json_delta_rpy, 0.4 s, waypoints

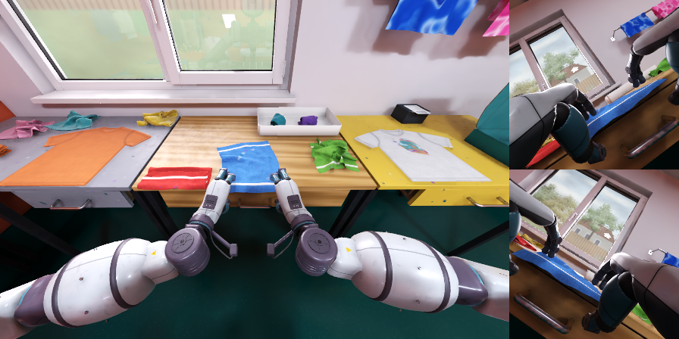R 670 -79 756, 75 13 -65, 64 11 76, 66, tips 21 15 153, 30 101 154, 6 101 154. L 669 93 756, 75 -11 -65, -64 12 -76, 66, tips 21 -15 153, 30 -101 154, 5 -102 155. Base. Head 0 42. Camera 266 0 1220, 74 0 -67, 0 -100 0

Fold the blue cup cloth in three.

{"right": {"position": {"x": 18.3, "y": 0.3, "z": -2.7}, "rotation": {"roll": 0.0, "pitch": 0.0, "yaw": 0.1}, "grip": 0.55, "thumb": {"thumb_x": 0.1, "thumb_y": 0.1, "thumb_z": 0.0}, "index": {"index_x": -0.2, "index_y": -0.6, "index_z": 0.6}, "middle": {"middle_x": -0.2, "middle_y": -0.7, "middle_z": 0.4}}, "left": {"position": {"x": 18.0, "y": 0.8, "z": -2.8}, "thumb": {"thumb_x": 0.1, "thumb_y": -0.1, "thumb_z": 0.0}, "middle": {"middle_x": 0.5, "middle_y": -0.5, "middle_z": 0.2}}, "base": {"forward": 0.0, "left": 0.1, "turn_left": 0.0}}
